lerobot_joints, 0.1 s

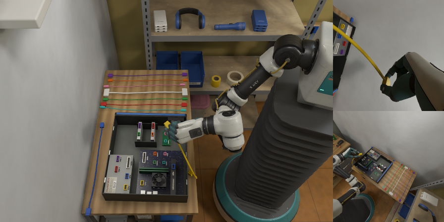R joints 12 29 118 -40 -103 -16, 348 -511 365, -39 -81 -44, 90 -44 3, 6, tips 16 32 124, 16 61 125, 7 45 63, -10 43 56, -22 42 50. Torso joints 445. Base. Camera 872 -340 1215, -56 -20 -81, -33 94 0
{"j1.pos": 11.8, "j2.pos": 28.5, "j3.pos": 117.7, "j4.pos": -39.7, "j5.pos": -102.6, "j6.pos": -15.8, "grip.pos": 6, "thumb_x.pos": 16.4, "thumb_y.pos": 32.0, "thumb_z.pos": 124.1, "index_x.pos": 15.7, "index_y.pos": 60.9, "index_z.pos": 125.2, "middle_x.pos": 6.8, "middle_y.pos": 44.6, "middle_z.pos": 62.6, "ring_x.pos": -10.1, "ring_y.pos": 43.2, "ring_z.pos": 55.8, "little_x.pos": -22.0, "little_y.pos": 41.9, "little_z.pos": 50.4, "t1.pos": 445.5, "forward.pos": 0.0, "left.pos": 0.0, "turn_left.pos": 0.0}

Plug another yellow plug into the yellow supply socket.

{"j1.pos": 12.7, "j2.pos": 34.4, "j3.pos": 113.7, "j4.pos": -21.9, "j5.pos": -102.2, "j6.pos": -15.7, "grip.pos": 0, "thumb_x.pos": 17.5, "thumb_y.pos": 55.2, "thumb_z.pos": 115.1, "index_x.pos": 19.6, "index_y.pos": 38.3, "index_z.pos": 115.8, "middle_x.pos": 6.8, "middle_y.pos": 44.6, "middle_z.pos": 62.6, "ring_x.pos": -10.2, "ring_y.pos": 43.5, "ring_z.pos": 55.7, "little_x.pos": -21.6, "little_y.pos": 41.9, "little_z.pos": 50.3, "t1.pos": 445.5, "forward.pos": 0.0, "left.pos": 0.0, "turn_left.pos": 0.0}
